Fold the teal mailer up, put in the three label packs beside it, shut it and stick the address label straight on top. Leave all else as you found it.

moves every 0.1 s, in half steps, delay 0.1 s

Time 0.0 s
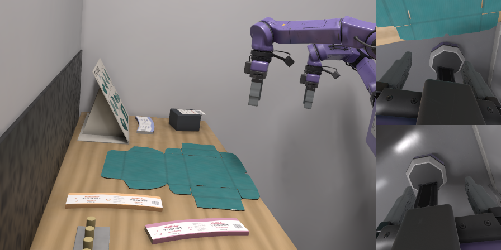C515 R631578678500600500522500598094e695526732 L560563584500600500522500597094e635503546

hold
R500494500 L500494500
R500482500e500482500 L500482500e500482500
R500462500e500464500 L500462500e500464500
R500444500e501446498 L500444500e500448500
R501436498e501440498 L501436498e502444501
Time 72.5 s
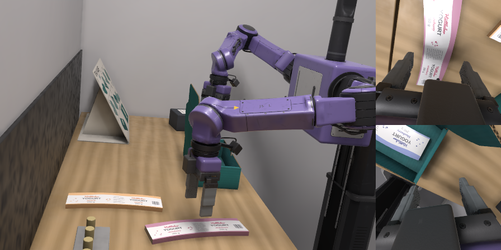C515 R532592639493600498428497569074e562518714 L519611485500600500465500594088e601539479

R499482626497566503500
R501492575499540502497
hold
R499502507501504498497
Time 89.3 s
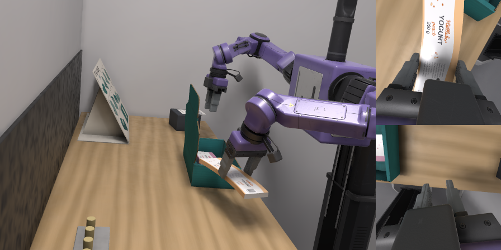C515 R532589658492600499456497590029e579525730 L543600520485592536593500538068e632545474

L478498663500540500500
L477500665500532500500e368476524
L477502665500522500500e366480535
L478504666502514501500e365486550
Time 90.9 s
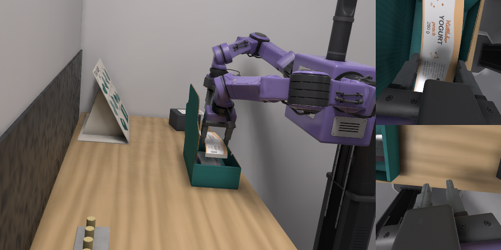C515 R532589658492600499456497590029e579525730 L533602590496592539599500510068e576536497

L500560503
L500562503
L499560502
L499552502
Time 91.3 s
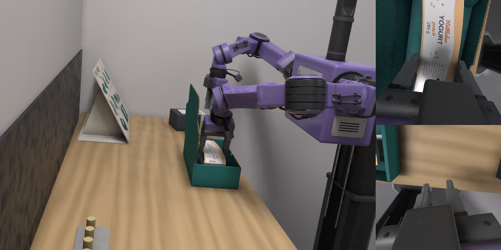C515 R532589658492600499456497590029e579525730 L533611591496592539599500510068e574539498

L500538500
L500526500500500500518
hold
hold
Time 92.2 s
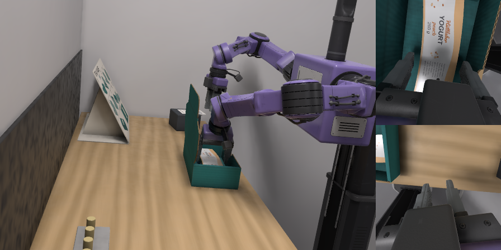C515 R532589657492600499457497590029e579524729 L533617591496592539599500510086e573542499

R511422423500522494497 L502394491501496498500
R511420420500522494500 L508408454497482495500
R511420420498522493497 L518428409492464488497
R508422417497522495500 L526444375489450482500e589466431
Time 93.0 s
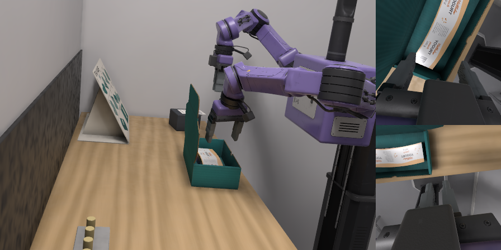C515 R534564632497600500480499598017e570501708 L538592568493595531591493541080e592530485

R464450410498514496497 L513456353487440475497e587502464
R450462411498510499500 L496462351488438471500e563504476
R438474412498506499497 L477472353491438468497
R429486414 L442488371495444464500
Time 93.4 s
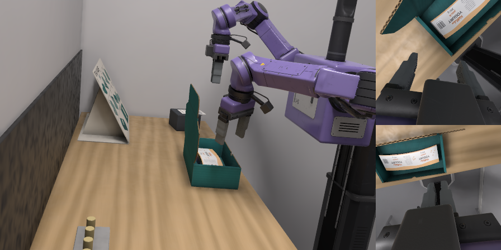C515 R529555618500600500488500599011e565495693 L540584544496597523571486569074e607530478

R422496419500502500497 L411504394499452462497
R422508425 L384520421503460463500
R432518436499500502500e464530419 L375528442505466467497e380486563
R453518457 L407524464504478477500
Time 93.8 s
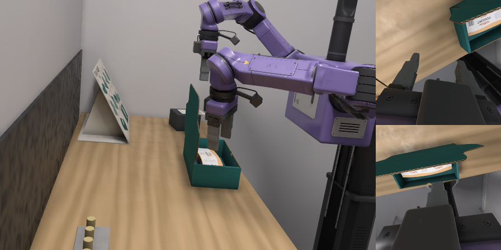C515 R518553604501600501490499599000e560496676 L529583525510597523544475586068e601527481

R474512478 L448516484502488489497
L483506496
L498500499499498502497
hold
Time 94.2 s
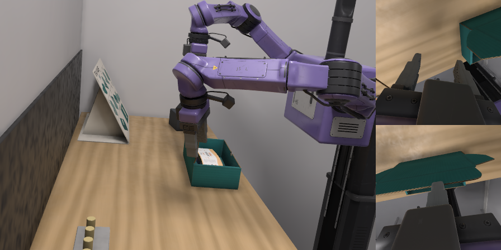C515 R511556598501600500489500599000e556499669 L517586521518595527532469589062e589527488

L500500500500500500497
L497502500
L497502500500500500497
L500500500
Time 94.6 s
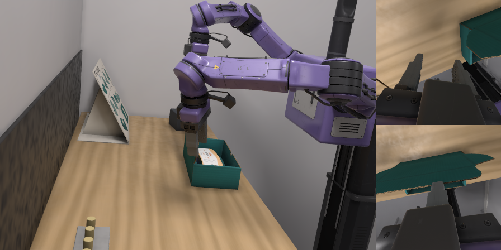C515 R512556598500600500489500599000e556499669 L517586521517595527532469589056e589527488

L502500501500500500497
R503498503
L500500500500500500497
hold
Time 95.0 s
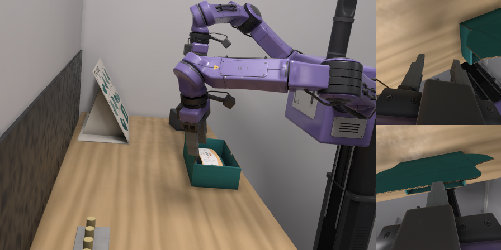C515 R512556598500600500489500599000e556499669 L517586521517595527532469589050e589527488

L500500500500500500497
hold
L502498501500500500497
hold
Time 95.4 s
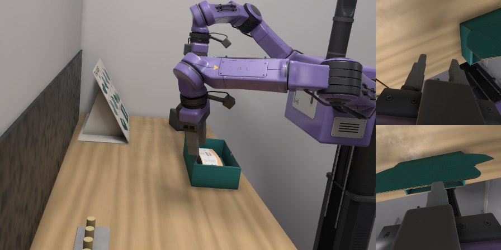C515 R512556598500600500489500599000e556499670 L517586521517595527532469589044e589527488

L500500500500500500497
L500500500
L500500500500500500497
hold
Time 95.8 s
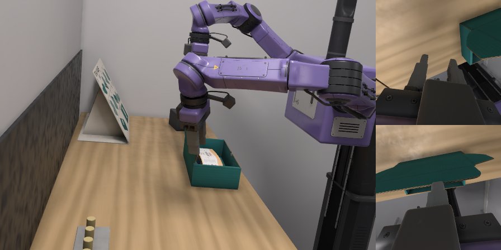C515 R512556598500600500489500599000e556499670 L517586521517595527532469589035e589527488

L500500500500500500497
hold
L500500500500500500497
hold
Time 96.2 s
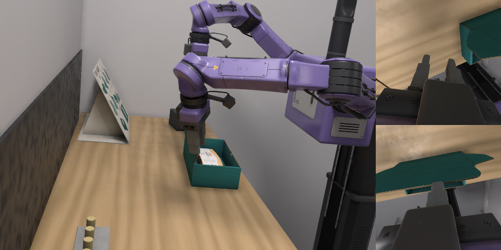C515 R512556598500600500489500599000e556499670 L517586521517595527532469589029e589527488

L500500500500500500497
hold
L500500500500500500497
hold
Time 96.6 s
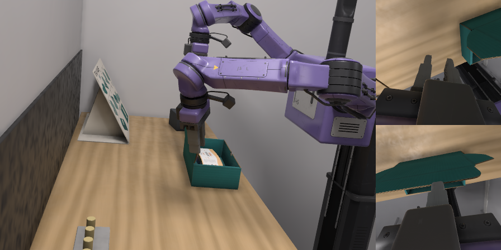C515 R512556598500600500489500599000e556499669 L517586521517595527532469589023e589527488

L502498501500500500497
hold
L502498501500500500497
L500500500
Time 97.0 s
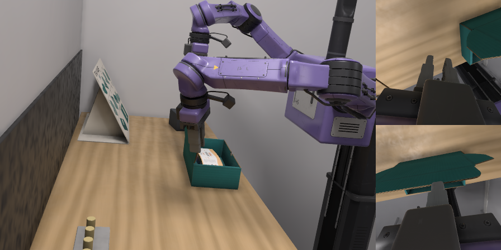C515 R512556598500600500489500599000e556499669 L517586521517595527532469589020e589527488

L500500500500500500497
hold
L500500500500500500497
hold
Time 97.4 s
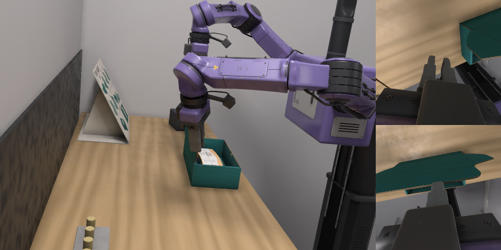C515 R512556598500600500489500599000e556499669 L517586521517595527532469589014e589527488

L500500500500500500497
R500506500 L500500500500500500489
R499520502
R509528502
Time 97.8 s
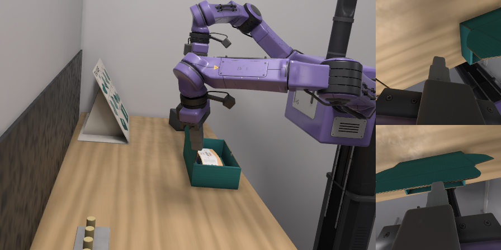C515 R512556598500600500489500599000e556499669 L517586521517595527532469589000e589527488

R530524505
R553516506
R570518508e515484532
R570526508e512488532
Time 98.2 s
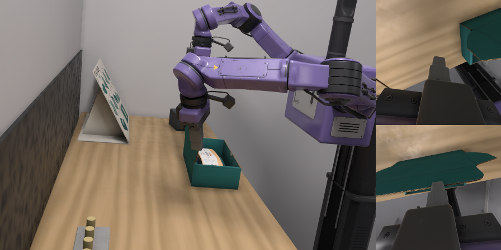C515 R515559599500600500490500599000e557498672 L517586521517595527532469589000e589527488

R560532507e507494525
R543538505e501500517
R524546502
R509558502
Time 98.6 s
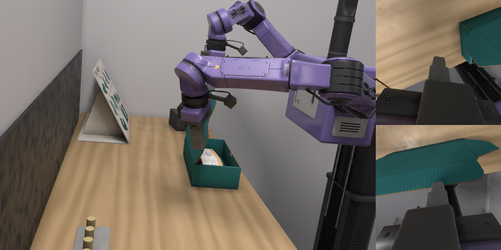C515 R526560600499600499490501599000e559495676 L517586521517595527532469589000e589527488

R494574500
R490582499
R492576501
R497568500e480526496
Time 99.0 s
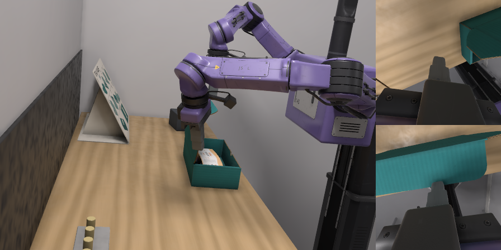C515 R527571600500600500490500599000e557498676 L517587521517595527532469589000e589527488

R494560500e480526496
R487554500e480526493
R480548499e482522490
R476542498e484522488
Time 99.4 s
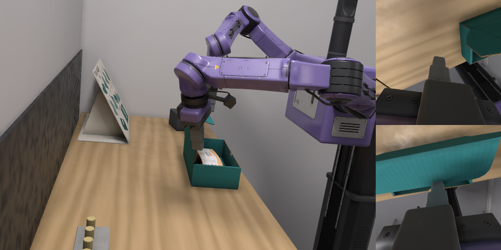C515 R526580600500600500489500599000e554502675 L517586521517595527532469589000e589527488

R476532498
R487514500
R510486501
R526458504
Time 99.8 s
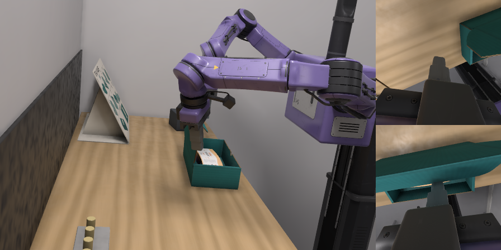C515 R523584600500600500489500599000e553504674 L517586521517595527532469589000e589527488

R531434503e525466514
R526422522500498500500e529468533
R521416555498496499500e533474566
R505426592492486493500
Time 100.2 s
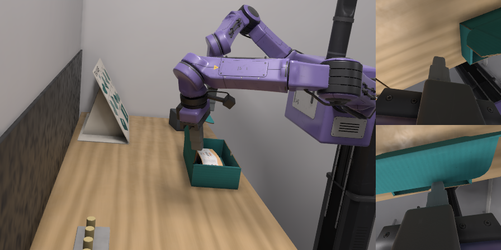C515 R528575600500600500489500599000e556500677 L517586520517595527532469589000e589527488

R490446616484472488500
R472470627475458483500
R457492629470448479500e512580630
R445510625470446479500e505590607
